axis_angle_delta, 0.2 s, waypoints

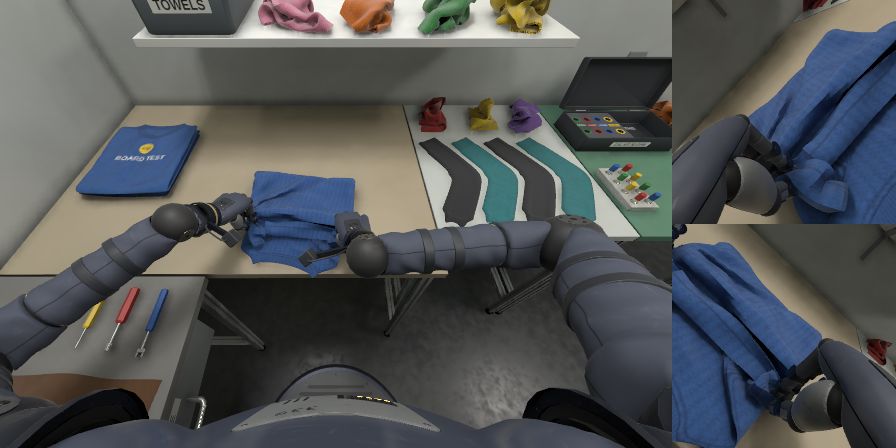R 469 -17 42, 20 3 -98, 97 14 20, 0, tips 15 38 125, 21 52 126, 6 54 127, -13 47 122, -27 49 109. L 522 223 43, 18 -8 -98, -89 40 -20, 1, tips 14 -34 124, 22 -50 126, 2 -50 127, -12 -47 122, -28 -49 109. Base. Head 0 54. Camera 123 0 597, 58 0 -81, 0 -100 0

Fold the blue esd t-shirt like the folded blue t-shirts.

right position: 0.0 0.0 -0.1; rotation: -0.43 0.64 -0.64 1.2; thumb: 0.2 1.4 -0.7; index: 0.0 -0.3 -0.3; middle: -0.2 0.1 -0.3; ring: -0.1 1.0 0.1; little: -0.2 1.0 0.1
left position: 0.0 0.0 -0.1; rotation: 0.23 0.69 0.69 1.1; gripper: 0.0; thumb: 0.3 -1.3 -0.6; index: -0.1 0.1 -0.3; middle: 0.2 -0.4 -0.3; ring: -0.1 -1.1 0.1; little: -0.1 -1.1 0.1
base: 0.0 0.0 0.0
